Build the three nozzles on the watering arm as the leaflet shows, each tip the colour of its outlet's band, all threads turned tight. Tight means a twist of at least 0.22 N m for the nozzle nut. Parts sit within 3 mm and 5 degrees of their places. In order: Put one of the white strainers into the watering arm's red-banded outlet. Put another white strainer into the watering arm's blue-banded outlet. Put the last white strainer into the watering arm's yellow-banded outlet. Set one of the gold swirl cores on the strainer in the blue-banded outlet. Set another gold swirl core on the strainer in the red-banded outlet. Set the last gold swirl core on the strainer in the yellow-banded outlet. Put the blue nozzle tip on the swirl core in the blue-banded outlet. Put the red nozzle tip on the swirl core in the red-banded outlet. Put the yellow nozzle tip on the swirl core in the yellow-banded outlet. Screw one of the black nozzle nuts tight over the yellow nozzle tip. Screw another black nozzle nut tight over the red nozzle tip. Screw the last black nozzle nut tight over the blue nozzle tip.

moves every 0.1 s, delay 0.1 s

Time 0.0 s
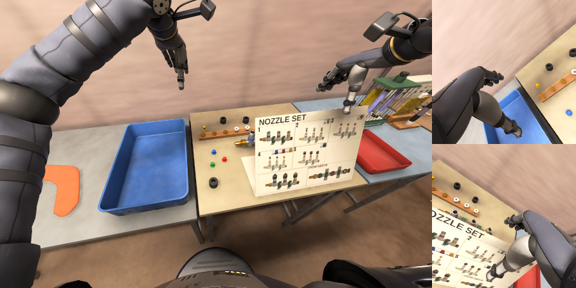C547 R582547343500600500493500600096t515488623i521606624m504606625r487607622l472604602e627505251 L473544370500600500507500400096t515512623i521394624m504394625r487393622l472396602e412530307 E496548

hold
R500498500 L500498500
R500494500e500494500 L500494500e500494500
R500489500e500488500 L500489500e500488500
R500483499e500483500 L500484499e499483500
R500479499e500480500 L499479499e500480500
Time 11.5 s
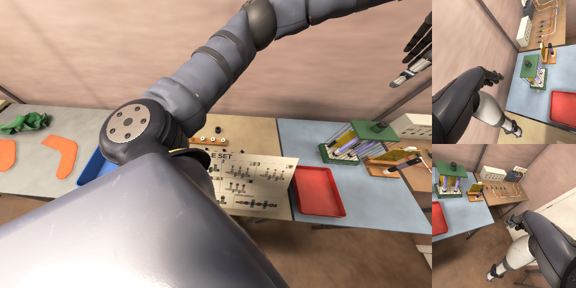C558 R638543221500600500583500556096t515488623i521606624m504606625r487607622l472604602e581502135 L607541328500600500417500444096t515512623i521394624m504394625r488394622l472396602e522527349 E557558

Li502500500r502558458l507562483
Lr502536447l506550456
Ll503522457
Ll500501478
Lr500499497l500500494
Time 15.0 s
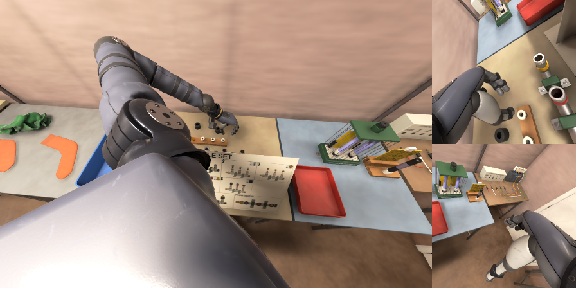C558 R638543221500600500583500556096t515488623i521606624m504606625r487607622l472604602e581502135 L515647365500600500401500489032t515477624i524429626m507430625r490460566l478461560e431547355 E557558

L489523505501503500500
L494519503
L497510502
hold
hold
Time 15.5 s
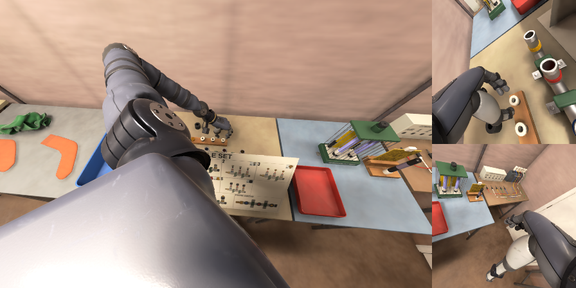C558 R638543221500600500583500556096t515488623i521606624m504606625r487607622l472604602e581502135 L509658367500600500400500493032t515477624i524429626m507430625r490460566l478461560e433551356 E557558

hold
hold
L502506499500501500500
L504513499
L504517499
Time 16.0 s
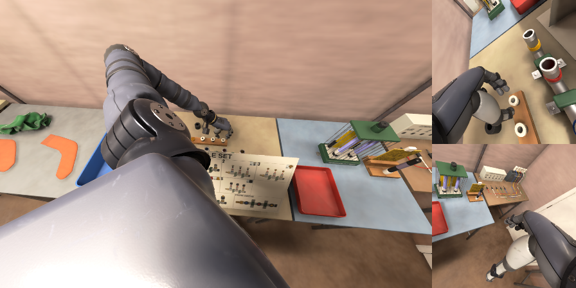C558 R638543221500600500583500556096t515488623i521606624m504606625r487607622l472604602e581502135 L510660367500600500400500494032t515477624i524429626m507430625r490460566l478461560e434552356 E557558

L503517500
L501513500
L500509500
hold
hold
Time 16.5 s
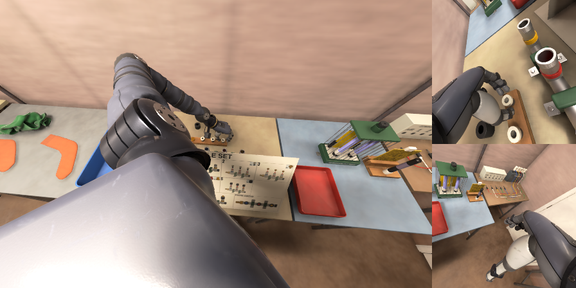C558 R638543221500600500583500556096t515488623i521606624m504606625r487607622l472604602e581502135 L511667367500600500400500494032t515477624i524429626m507430625r490460566l478461560e437558357 E557558

hold
Lt500494500i500506500m500505500
hold
Lt500494500i500506500m500505500
Lt500495500i500506500m500505500
Lt500496500i500506500m500505500
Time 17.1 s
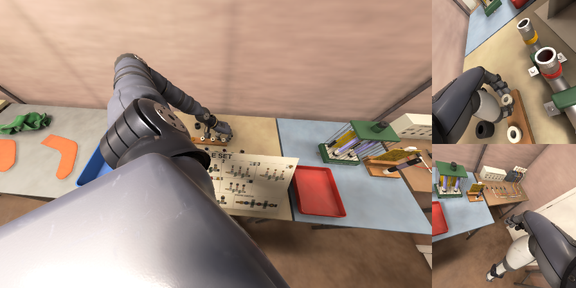C558 R638543221500600500583500556096t515488623i521606624m504606625r487607622l472604602e581502135 L511667367500600500400500494020t515471625i524437626m507436625r490460566l478461560e437558357 E557558

Lt500499500i500502500m499500500
Lt501494498i500502499m499501499r500500499
Lt501489497i499504498m500503498r500500497l501500497
L500499500t501492498
L500495499t501495499i499504499m500502500r500500497e502495502
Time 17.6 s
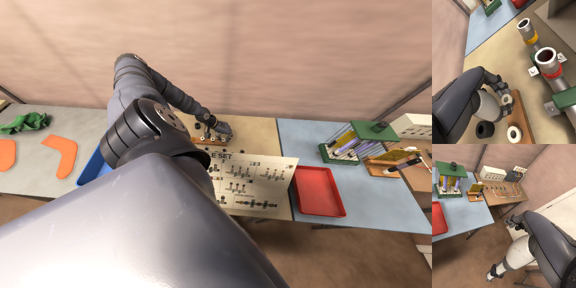C558 R638543221500600500583500556096t515488623i521606624m504606625r487607622l472604602e581502135 L511667367500600500400500494017t515469624i524438626m507437625r490460564l479460557e437558357 E557558

L499488499m500502499r500500497l500500498e498489501
L500480500500501500500t501494498r500500497l500500498e493485499
L499473498500506500500r500500497l500500498e490483497
L500465494500512500500
L501461489499516500500r500499498l500499498
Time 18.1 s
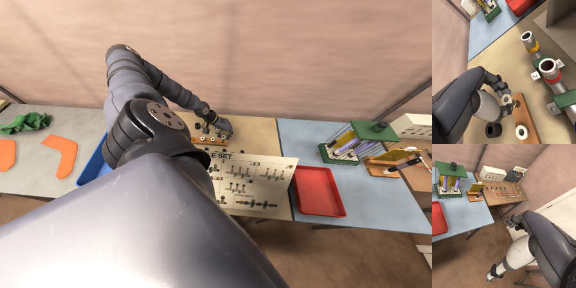C558 R638543221500600500583500556096t515488623i521606624m504606625r487607622l472604602e581502135 L510657367500600501400500500017t515470624i524438626m507437625r490460560l479460555e434552357 E557558

L501461484499518500500t501493499
L501466478500518500500t501492498m500503499
L501473471500518500500i499505498r500499498l500499498
L501480465500517500500
L500486463499517500500
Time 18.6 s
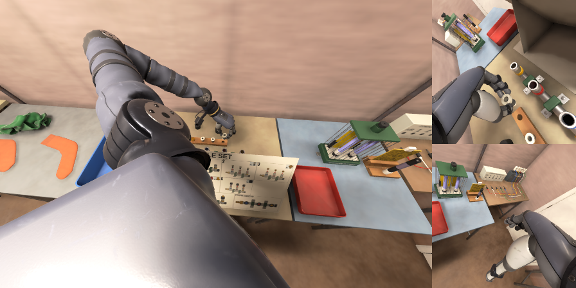C558 R638543221500600500583500556096t515488623i521606624m504606625r487607622l472604602e581502135 L511638353500600501406500535017t515469624i524438625m507437625r490459557l478459552e427542353 E557558

L500494466499515500500r500499499
L500502474500512500500
L500506484500508500500
hold
L500501499r499499499
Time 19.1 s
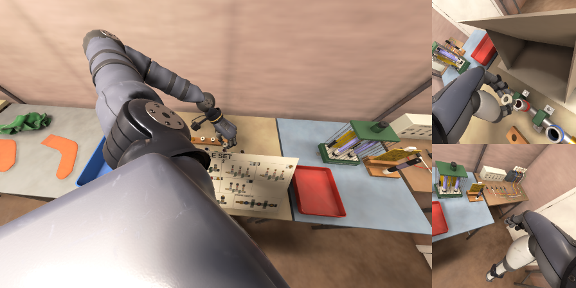C558 R638543221500600500583500556096t515488623i521606624m504606625r487607622l472604602e581502135 L511638341500600501415500552017t515469624i524438625m507437625r490458556l478459551e428543353 E557558

hold
hold
L500504500
L500509501
L500511501
L500510501
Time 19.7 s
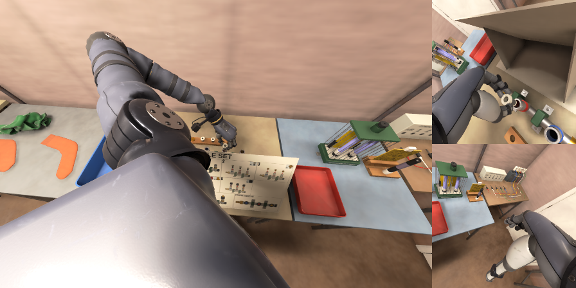C558 R638543221500600500583500556096t515488623i521606624m504606625r487607622l472604602e581502135 L511641342500600500415500552017t515469624i524438625m507437625r489457556l478458551e429545354 E557558

L500508500
L500508500
L500510500
L500511500
L500512500
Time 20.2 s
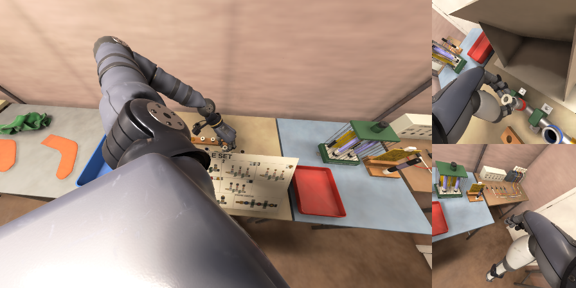C558 R638543221500600500583500556096t515488623i521606624m504606625r487607622l472604602e581502135 L511646342500600500415500552017t515469624i524438625m507437625r489457556l478458551e431547355 E557558

L500511500
L500508499
L500505500
hold
hold
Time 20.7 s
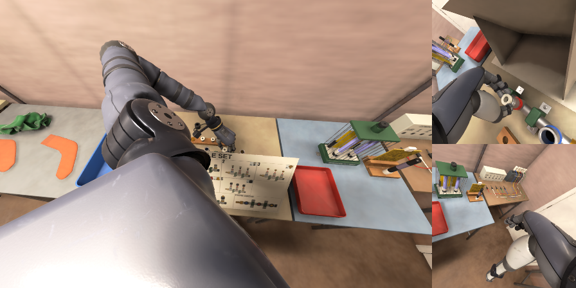C558 R638543221500600500583500556096t515488623i521606624m504606625r487607622l472604602e581502135 L511650342500600500415500552017t515469624i524438625m507437625r489457556l478458551e433550356 E557558

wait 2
Lt501496499i500502500m500501500
Lt499500500i500501500m500501500
Lt500502500i500499500m500498500
Lt500503500i500497500m500497500
Lt500503500i500496500m500496500
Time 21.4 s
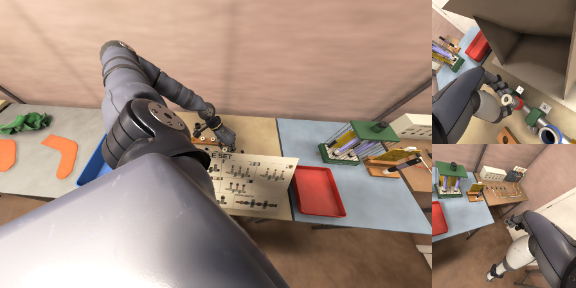C558 R638543221500600500583500556096t515488623i521606624m504606625r487607622l472604602e581502135 L511650342500600501415500552019t515471624i524437626m507436625r489457556l478458551e433550356 E557558

Lt500504500i500494500m500495500r500501502l500500501
Lt500504500r501503503l500501504
Li500497500r500502506l500501503
Lr500501504l501502505
Ll501500503
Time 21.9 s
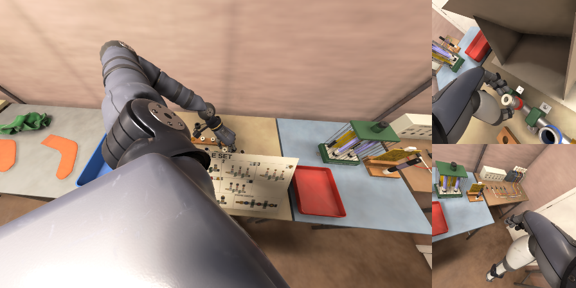C558 R638543221500600500583500556096t515488623i521606624m504606625r487607622l472604602e581502135 L511650342500600500415500552031t515476624i524431626m507430625r490460560l478459554e433550356 E557558

Lr500500502l501500502
Lr500500502l500500502
L499494500r500500502
L498483502r500500502
L490480510500501500500r500500502l501500501
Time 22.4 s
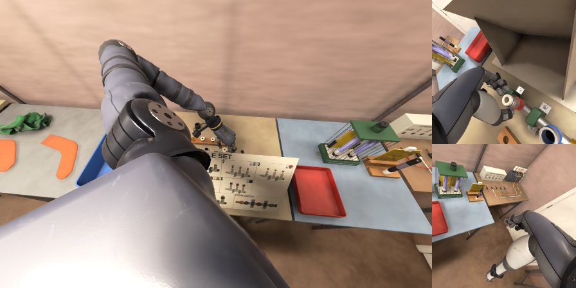C558 R638543221500600500583500556096t515488623i521606624m504606625r487607622l472604602e581502135 L511648342500600500415500552031t515477624i524430626m507430625r490460564l478460558e432549356 E557558

L477487521500502500500r500500502
L467495531500502500500l501501501
L462500535499503500500
L462506536499503500500
L463512535500503500500
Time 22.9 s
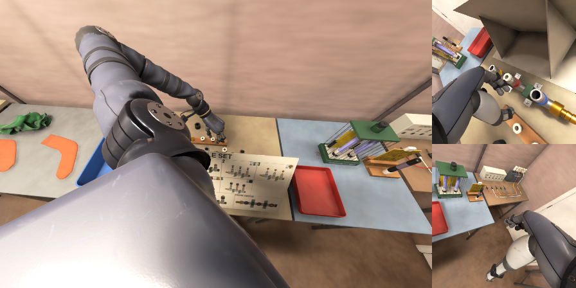C558 R638543221500600500583500556096t515488623i521606624m504606625r487607622l472604602e581502135 L494644357501600500417501556031t515477624i524430626m507430625r490460566l479461560e426540352 E557558

L466518533
L470524528500503501500
L478526520
L487525512501502500500
L495518505501501500500
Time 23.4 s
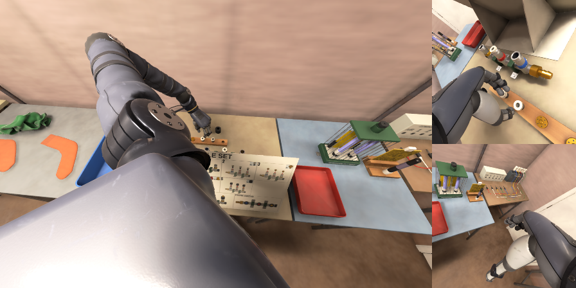C558 R638543221500600500583500556096t515488623i521606624m504606625r487607622l472604602e581502135 L481655370500600500419501559031t515477624i524430626m507430625r490460566l479461560e428544353 E557558

L499508501
hold
L500499499
hold
hold
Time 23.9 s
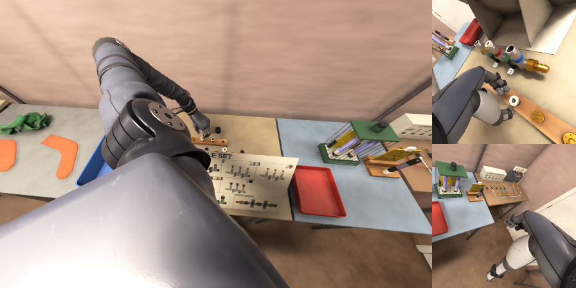C558 R638543221500600500583500556096t515488623i521606624m504606625r487607622l472604602e581502135 L480658371500600500419500559031t515477624i524430626m507430625r490460566l479461560e430547355 E557558

L502507499
L503513498
L502517498
L501517499
L501513499
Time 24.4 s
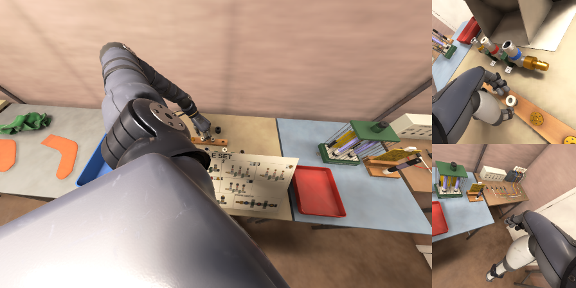C558 R638543221500600500583500556096t515488623i521606624m504606625r487607622l472604602e581502135 L481665370500600500419500559031t515477624i524430626m507430625r490460566l479461560e433552356 E557558

L500508500
L499504500
hold
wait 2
Lt500495500i500506500m500504500
hold
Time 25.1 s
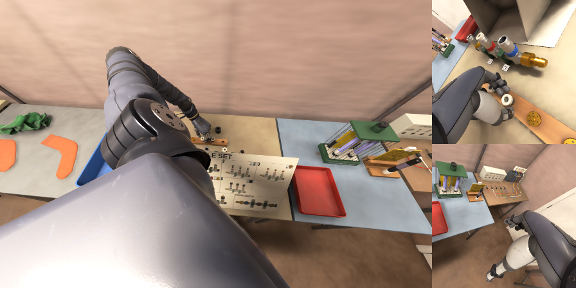C558 R638543221500600500583500556096t515488623i521606624m504606625r487607622l472604602e581502135 L481667370500600500419500559031t515477624i524430626m507430625r490460566l479461560e434553356 E557558

Li500506500m500504500
Lt500496500i500506500m500504500
Lt500496500i500506500m500504500
Lt500501500i499501499m500504500
Li499500499m500505500
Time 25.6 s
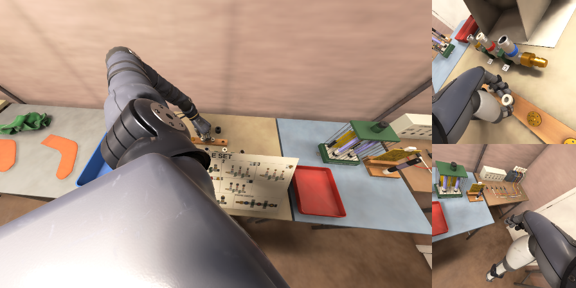C558 R638543221500600500583500556096t515488623i521606624m504606625r487607622l472604602e581502135 L481667370500600500419500559019t514472625i525438626m507436625r490460566l479461560e434553356 E557558

Lt501495499i499504499m499500500
Lt501489498i499507499m499500499r500499498l500500498
Lt501492498i500505499m500499499r500500497l500500497
L500498500t501493498m500501499r500500497
L500495500i499506498m500502499r500500497l501500497
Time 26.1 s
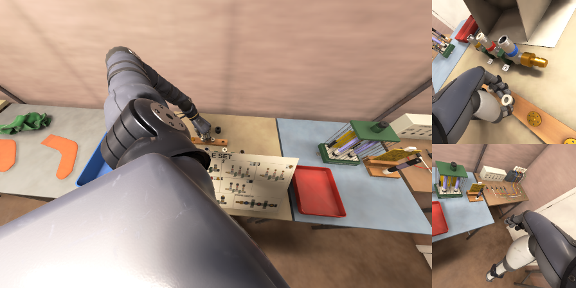C558 R638543221500600500583500556096t515488623i521606624m504606625r487607622l472604602e581502135 L481667370500600500419500559018t514471624i524439626m506437625r490460564l479461558e434553356 E557558

L500488500r500500497
L500478499t501493499r500500497l501499498
L501467495500501500500r500499498l500499498
L503457489500503500500r500499498
L506454480500504500500t501492498l500499499e478473486
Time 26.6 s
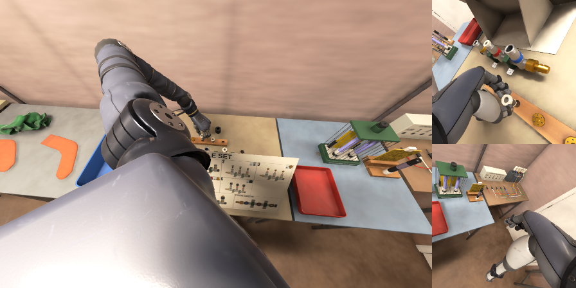C558 R638543221500600500583500556096t515488623i521606624m504606625r487607622l472604602e581502135 L481658369500600500420500560018t514471624i524439626m506437625r490460560l479460554e430547354 E557558

L509457471500503500500m500502500r500499498l500499499
L511465462499503500500t501491497i499507498m500503499l500499498
L512477457499503500500t501491498r500499498
L512489460499503500500
L509500470i498507498r499499498l500499499
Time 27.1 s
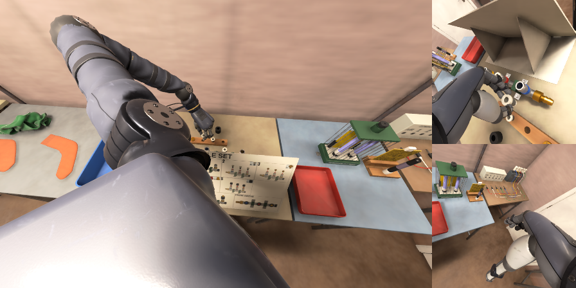C557 R638543221500600500583500556096t515488623i521606624m504606625r487607622l472604602e581502136 L487637350500600500424500565017t514471624i525440626m506438625r490458557l478459552e420533347 E557558

L505504483500501499500
L502503493
hold
L500500500499500500500
L500500500
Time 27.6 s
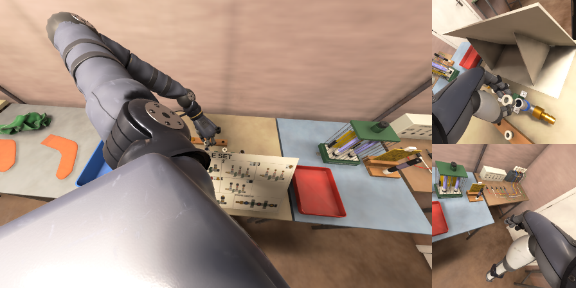C558 R638543221500600500583500556096t515488623i521606624m504606625r487607622l472604602e581502135 L488638344501600501425500566017t514471624i524439626m506438625r490457556l478458551e420533347 E557558

hold
L501503499
L501507498
L501510498
L500510499
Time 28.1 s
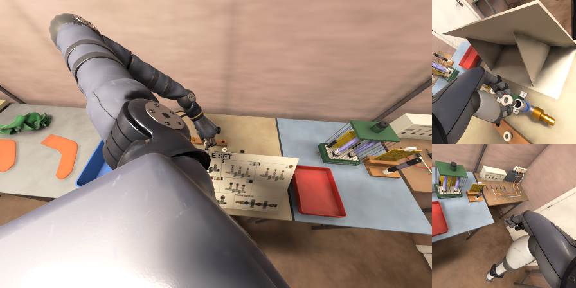C558 R638543221500600500583500556096t515488623i521606624m504606625r487607622l472604602e581502135 L489639343501600500425501566017t514471624i524439626m506438625r490457556l478458551e421534347 E557558

L500509500
L500508500
L500509500
L500511500i499508498m500502500r500499500
L500512500
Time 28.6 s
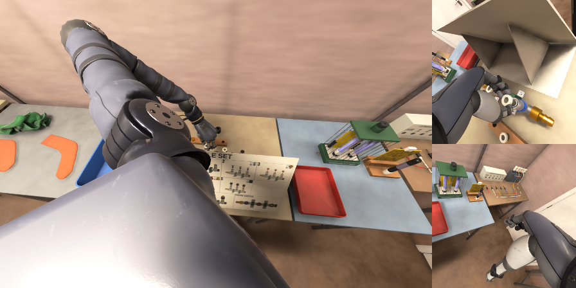C558 R638543221500600500583500556096t515488623i521606624m504606625r487607622l472604602e581502135 L489644343501600500425501566017t514471624i524440626m506438625r490457556l478458551e423537349 E557558

L500512500
L500509500
L500506500
L500503500
hold
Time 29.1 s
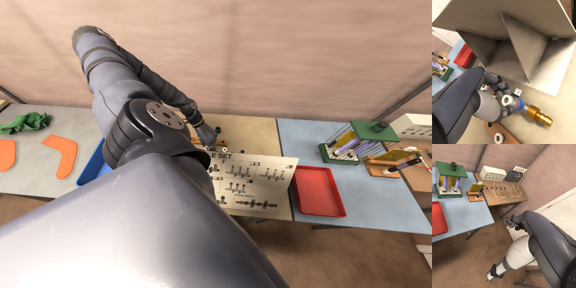C558 R638543221500600500583500556096t515488623i521606624m504606625r487607622l472604602e581502135 L489650343501600500425501566017t514471624i524440626m506438625r490457556l478458551e425540351 E557558

hold
L500501500
hold
Lt501495499i499503499m500501500
Lt500501500i500501500m500500501
Lt500502500i500498500m500498500
Lt500503500i500497500m500497500
Lt500503500i500496500m500496500
L500500500t501506500i500490500m500493500r500501502l500501501
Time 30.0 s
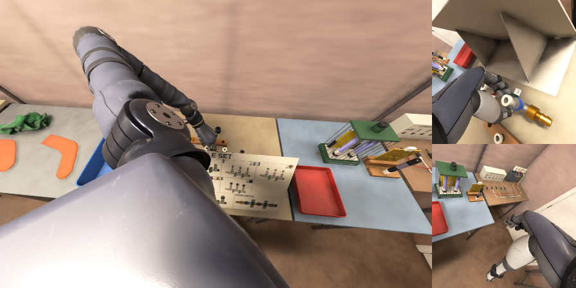C558 R638543221500600500583500556096t515488623i521606624m504606625r487607622l472604602e581502135 L489650343501600500425501566023t514474625i524438626m506435626r490457556l478458551e425540351 E557558

Lt501503500m500495500r500500504l501502505
Lt501501500i499495500r500501504l500501503
Ll501501505
Lr500503504l501501504
Lr500502504
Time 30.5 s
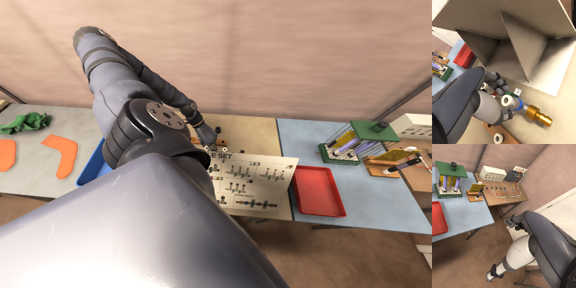C558 R638543221500600500583500556096t515488623i521606624m504606625r487607622l472604602e581502135 L489650343501600500425501566033t515477625i524429626m506430626r490459562l479460557e425540351 E557558

Lt500499500l500500502
L500494501r500500502l500500501
L500484502r500500502
L503481511500499500500
L507486528500498501500
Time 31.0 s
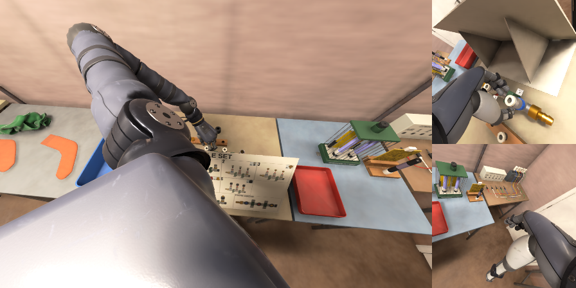C558 R638543221500600500583500556096t515488623i521606624m504606625r487607622l472604602e581502135 L489646344501600500425501566032t515477625i524429626m506430626r490460565l478461559e424539350 E557558

L510496541500497501500
L511507546500496500500
L510518542500496500500
L508527533500497500500
L505529521500498500500
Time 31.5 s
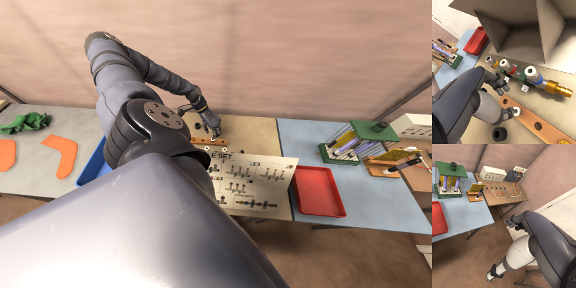C558 R638543221500600500583500556096t515488623i521606624m504606625r487607622l472604602e581502135 L494651366500600499421500561032t515477625i524429626m506430626r490460566l479461559e430547354 E557558

L502526510501498500500
L500517504
L500507501
hold
hold
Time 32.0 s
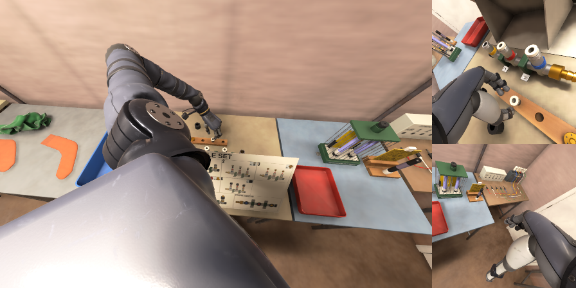C558 R638543221500600500583500556096t515488623i521606624m504606625r487607622l472604602e581502135 L495658370500600500420500559032t515477625i524429626m506430626r490460566l479461559e434552357 E557558

L500507498
L502513497
L502517497
L501517499
L500513499
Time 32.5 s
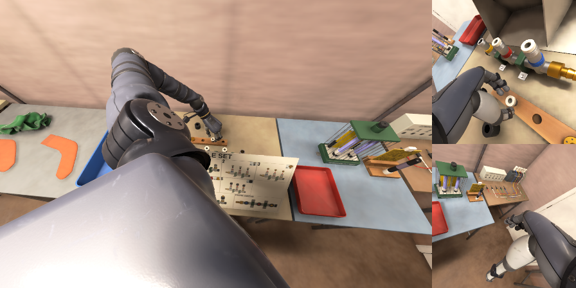C558 R638543221500600500583500556096t515488623i521606624m504606625r487607622l472604602e581502135 L495664369500600500420500559032t515477625i524429626m506430626r490460566l479461559e436555357 E557558

L500508500
L500504500
hold
hold
hold
Lt500494500i500508500m500506500
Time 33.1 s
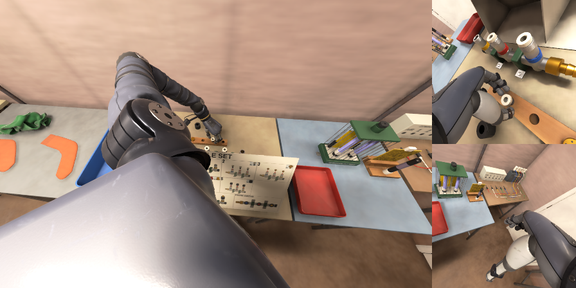C558 R638543221500600500583500556096t515488623i521606624m504606625r487607622l472604602e581502135 L495667369500600500420500559032t515477625i524429626m506430626r490460566l479461559e438558358 E557558

hold
Lt500494500i500508499m500506500
Lt500495500i500508499m500506500
Lt500500499i500505500m500506500
Lt501496499i500502499m500502499
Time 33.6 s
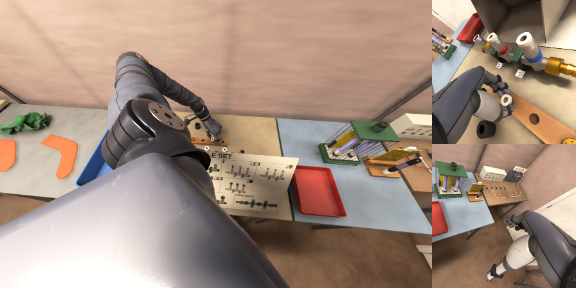C558 R638543221500600500583500556096t515488623i521606624m504606625r487607622l472604602e581502135 L495667369500600500420500559018t515472625i524439626m506437626r490460566l479461559e438558358 E557558

L500500500t501490498i499502499m500502498r500499498l500500499
Lt501488497i499502498r500500497l501500497
L500498500t501489497i499505498m500504498r500500497
L500495500m500506498r500500497l501499497
L500488500i499506499r500500497
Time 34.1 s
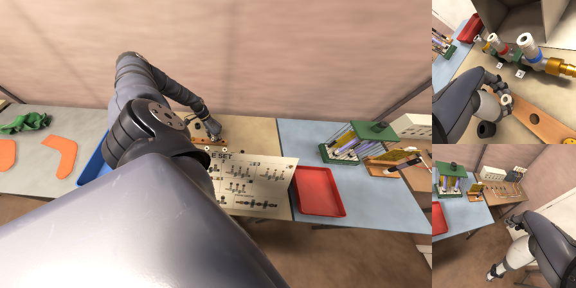C558 R638543221500600500583500556096t515488623i521606624m504606625r487607622l472604602e581502135 L495667369500600500420500559017t515469624i524438625m506437626r490460563l479461556e438557358 E557558

L501480499t500491498r500500497l500500498
L504470497r500500497l500500498
L510462492
L517458487r500499497l500499498
L523460481
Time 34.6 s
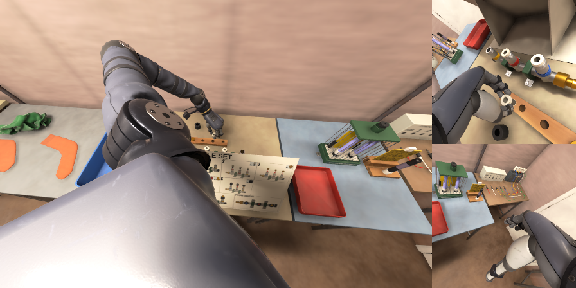C558 R638543221500600500583500556096t515488623i521606624m504606625r487607622l472604602e581502135 L498652366500600501420500559017t515470625i524439626m506437626r490460559l479460553e433550356 E557558

L529466477
L535473473r500499499l500499499
L538482470
L540489469
L540495469r499498499
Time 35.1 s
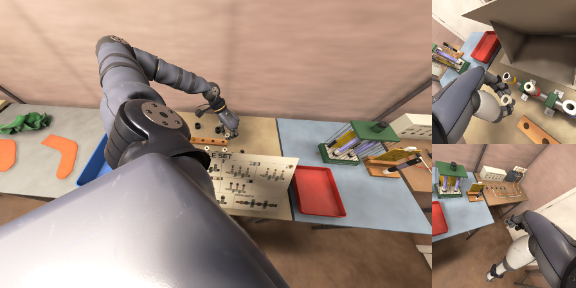C558 R638543221500600500583500556096t515488623i521606624m504606625r487607622l472604602e581502135 L516637353500600501420499560017t515470625i524440626m506437626r490458556l478458551e432547356 E557558

L538498470
L531501475e522513509
L522505482
L513506490
L504504496
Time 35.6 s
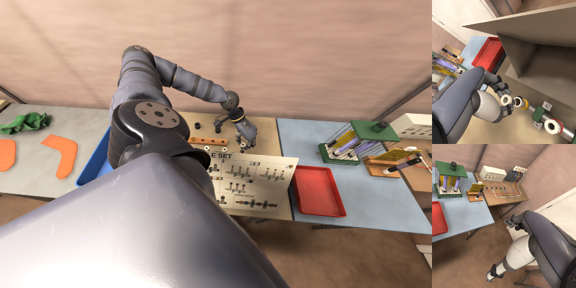C558 R638543221500600500583500556096t515488623i521606624m504606625r487607622l472604602e581502135 L532637340500600501420500560017t515470625i524439626m506437626r489457556l478458551e443555360 E557558

hold
L499500500
hold
L501503500
L501508500
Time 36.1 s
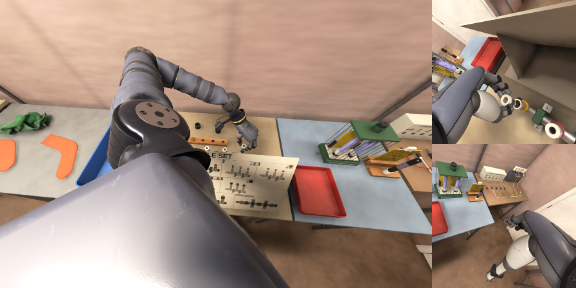C558 R638543221500600500583500556096t515488623i521606624m504606625r487607622l472604602e581502135 L533638339500600500420500559017t515470625i524440626m506437626r489457556l478458551e444556361 E557558

L501510500
L501510500
L500509500
L499509500
L500509500
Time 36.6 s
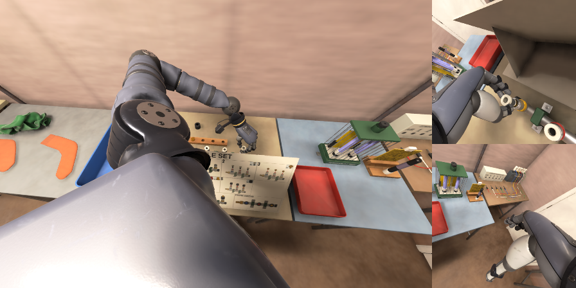C558 R638543221500600500583500556096t515488623i521606624m504606625r487607622l472604602e581502135 L533643339500600500420500559017t515470625i524440626m506437626r489457556l478458551e446558361 E557558

L500511500
L500512500
L500511500
L500509500
L500506500
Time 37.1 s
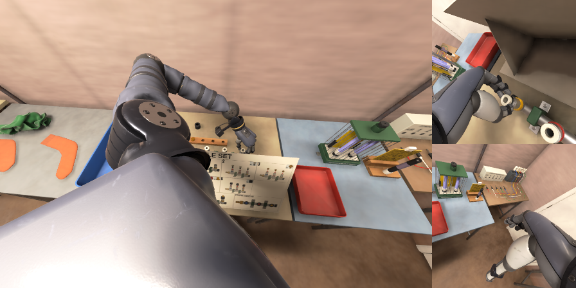C558 R638543221500600500583500556096t515488623i521606624m504606625r487607622l472604602e581502135 L533649340500600500420500559017t515470625i524440626m506437626r489457556l478458551e448560361 E557558

L500503500
hold
L500501500
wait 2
Lt500495499i500502499m500502499
Lt500499500i500499500m500500501
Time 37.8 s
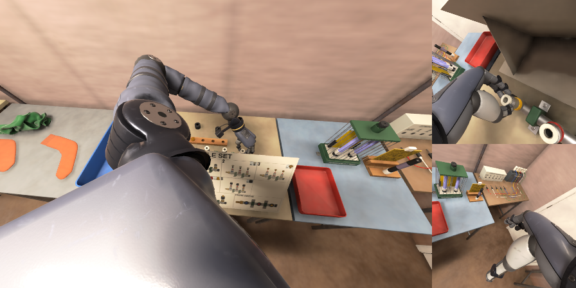C558 R638543221500600500583500556096t515488623i521606624m504606625r487607622l472604602e581502135 L533650340500600500420500559017t515471625i524440626m506437626r489457556l478458551e448561361 E557558

Lt500501500i500498500m500498500
Lt500503500i500497500m500497500
Lt500504500i500496500m500496500
Lt500507500i500492500m500494500r500501502l500501501
Lt500504500r501504503l501502505
Lt500501500r500501505l500501503
